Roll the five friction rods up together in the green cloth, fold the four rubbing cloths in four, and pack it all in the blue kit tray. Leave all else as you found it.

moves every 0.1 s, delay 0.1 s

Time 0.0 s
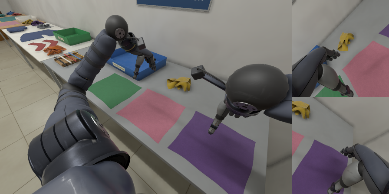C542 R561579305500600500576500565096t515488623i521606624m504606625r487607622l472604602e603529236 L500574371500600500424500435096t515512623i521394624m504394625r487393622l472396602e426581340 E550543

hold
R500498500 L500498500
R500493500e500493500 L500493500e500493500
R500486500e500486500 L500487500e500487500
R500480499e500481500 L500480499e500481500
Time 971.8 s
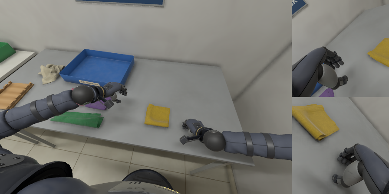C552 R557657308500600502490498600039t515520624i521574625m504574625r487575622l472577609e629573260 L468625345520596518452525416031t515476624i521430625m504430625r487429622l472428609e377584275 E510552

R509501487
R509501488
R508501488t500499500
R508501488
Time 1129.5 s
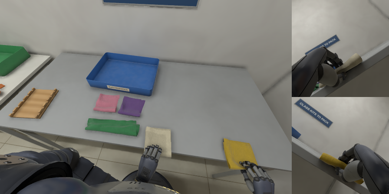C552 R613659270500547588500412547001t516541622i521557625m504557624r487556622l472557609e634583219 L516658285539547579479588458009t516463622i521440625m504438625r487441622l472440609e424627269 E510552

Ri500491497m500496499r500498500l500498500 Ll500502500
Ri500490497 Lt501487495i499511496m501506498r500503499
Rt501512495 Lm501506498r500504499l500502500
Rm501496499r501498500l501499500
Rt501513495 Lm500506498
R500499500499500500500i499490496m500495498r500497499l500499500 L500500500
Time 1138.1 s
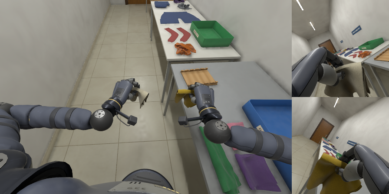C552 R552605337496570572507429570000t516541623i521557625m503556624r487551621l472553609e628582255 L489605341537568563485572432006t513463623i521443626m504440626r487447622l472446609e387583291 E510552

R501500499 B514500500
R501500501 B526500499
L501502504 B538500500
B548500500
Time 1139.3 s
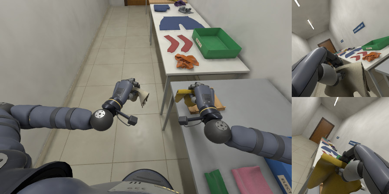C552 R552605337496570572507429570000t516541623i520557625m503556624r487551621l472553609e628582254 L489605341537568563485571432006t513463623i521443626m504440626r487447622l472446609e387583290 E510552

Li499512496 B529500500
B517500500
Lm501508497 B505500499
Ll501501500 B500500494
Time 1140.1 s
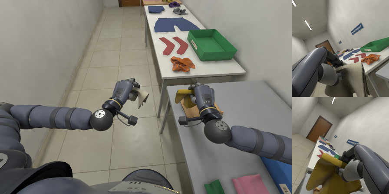C552 R552605337496570572507429570000t516541623i520557625m503556624r487551621l472553609e628582255 L490605341538568563484572432006t513463623i521444626m504441626r487447622l473447609e387583291 E510552

B500500457
Lm500508497 B500500450
Li499512495r500502499 B500500444
Li499513495 B500500438
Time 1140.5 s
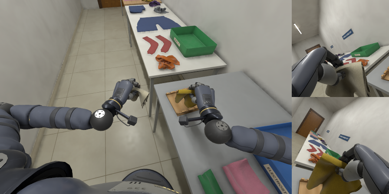C552 R553605337496569572507429570000t516541623i521557625m503556624r487551621l472553609e628582255 L490605341538568563484572432006t514463623i522443626m504441626r487448622l473447609e387583292 E510552

L501500500t503482493l500501500 B500500433
R501500500 B500500429
B500500425
B500500422
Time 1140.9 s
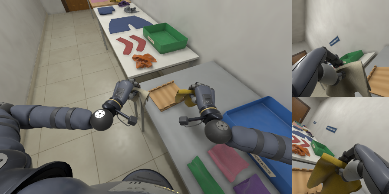C552 R553605337496570572507429570000t516541623i521557625m503556624r487551621l472553609e628582255 L490605341538568563484572432006t514463623i522443626m504441626r487448622l473448609e387583291 E510552

B500500420
R500500499 B500500418
B500500417
B500500416
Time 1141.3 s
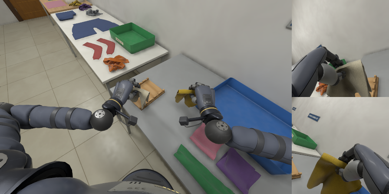C552 R553605337496570572507429570000t515541623i521557625m503556624r487551621l472553609e628582254 L490605341538568563484572432006t515463624i522443626m504441626r487449622l473448609e387583291 E510552

B500500417
B500500418
B500500420
B500500423
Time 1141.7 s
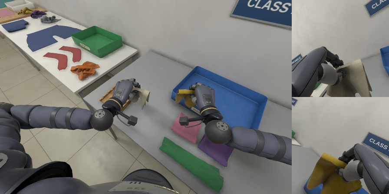C552 R553605337496570572507429570000t515541623i521557625m503556624r487551621l472553609e628582255 L490605341538568563484572432006t516463624i522443626m504442626r487449622l473448609e387583291 E510552

B500500427
B500500431
B500500436
B500500442
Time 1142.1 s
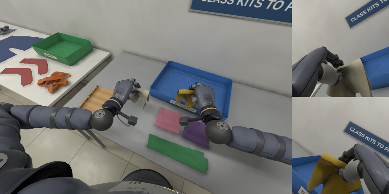C552 R553605337496570572507429570000t515541623i521557625m503556624r487551621l472553609e628582255 L490605341538568563484572432006t516463624i522443626m504442626r487449622l473448609e387583292 E510552

B500500447
B500500453
R499499500 B500500460
B500500468
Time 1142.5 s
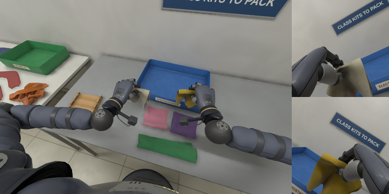C552 R553605337496570572507429570000t515541623i521557625m503556624r487551621l472553609e628582255 L490605341538568563484572432006t516463624i522443626m504442626r487449622l473448609e387583292 E510552

L499500500 B500500475
R499500501 B500500483
R498500501 L498500500 B500500491
hold
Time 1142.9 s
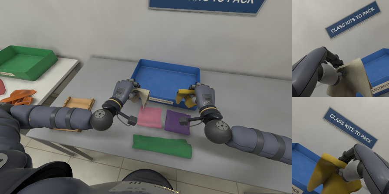C552 R552605337496569572507429570000t515541623i520557625m503556624r487551621l472553609e628582255 L489605341538568563484572432005t516463624i522443626m504442626r487449622l473448609e386583291 E510552

hold
hold
hold
hold
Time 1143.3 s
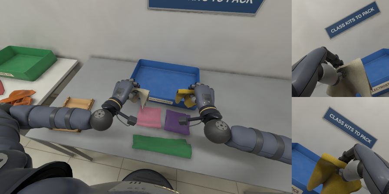C552 R552605337496570572507429570000t515541623i521557625m503556624r487551621l472553609e628582255 L489605341538568563484572432005t516463624i522443626m504442626r487449622l473448609e386583291 E510552

hold
hold
hold
hold
hold
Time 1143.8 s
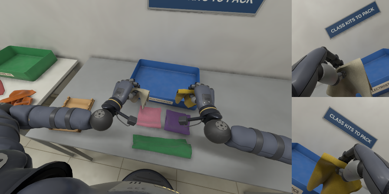C552 R552605337496570572507429570000t515541623i521557625m503556624r487551621l472553609e628582255 L489605341538568563484572432005t516463624i522443626m504442626r487449622l473448609e386583291 E510552

hold
hold
hold
hold
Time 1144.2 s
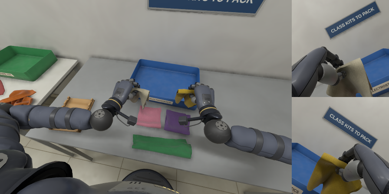C552 R552605337496570572507429570000t515541623i521557625m503556624r487551621l472553609e628582255 L489605341538568563484572432005t516463624i522443626m504442626r487449622l473448609e386583291 E510552

hold
hold
hold
R500497506498501500500 L502497508498500500500
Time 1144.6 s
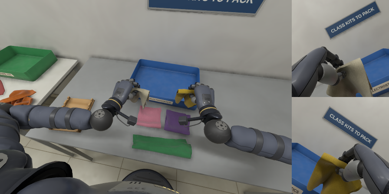C552 R552605337496570572507429570000t515541623i521557625m503556624r487551621l472553609e628582255 L489605341538568563484572432005t516463624i522443626m504442626r487449622l473448609e386583291 E510552

R500495513496502501500 L504495516496501501500
R500494520494502501500 L505494525494501501500
R501494524493503501500 L506494530493501501500
R501494526493503502500 L507494531493501501500r500501500
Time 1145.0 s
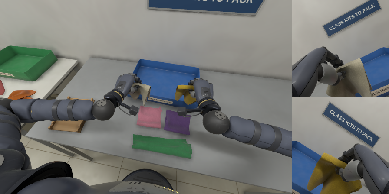C552 R553603345497575566511435575000t515541623i520557625m503556624r487551621l472553609e626581261 L492603351537573557482566427006t516463624i522443626m504442626r487449622l473448609e388580296 E510552

R501495525493503502500e493491520 L507495531492501501500t501481493e510486516
R502495525493503501500 L507496531492501501500e511485517
R503496526492503501500 L507496531493501502500m501507497
R503497527492503502500 L508497531492501502500
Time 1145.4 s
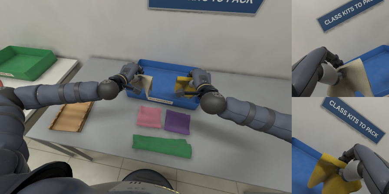C552 R553601356498582557516444581000t515541623i521557625m503556624r487551621l472553609e622577270 L495601364537580547480556420006t516463624i522443626m504442626r487450622l473448609e393574303 E510552

R503497527493503502500 L508497532492500501500
R504498527493503501500 L507498532492500501500m500507497
R504498527492503501500 L507499531493501501500
R505499527493502502500e490490516 L507500531493501501500e517487515
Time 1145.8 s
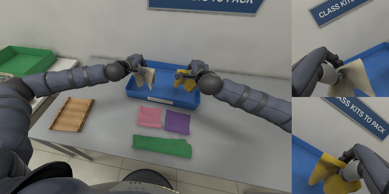C552 R555601368499588547520454587000t515541623i520557625m503556624r487551621l472553609e617575277 L498601378536586537479546414006t516464624i522443626m504443625r487450622l473448609e399570309 E510552

R505500527494501502500e491490514 L507501531493500501500e518486515
R507501528494501502500 L508501531494500501500
R507503528494500502500 L509503530494500501500
R508505528495500502500 L508504531495500501500
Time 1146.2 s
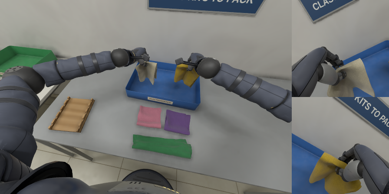C552 R557602380496592538523464590000t515541623i520557625m503556624r487551621l472553609e613571283 L501602391535590528478537410006t516464624i522444626m504443625r487450622l473448609e408566316 E510552

R508506528495500502500 L507505531495500501500
R508507528495500502500 L507508530494500502500
R508508528495500501500e485494514 L508508529494500501500
R508510527494500502500 L508510529494500501500
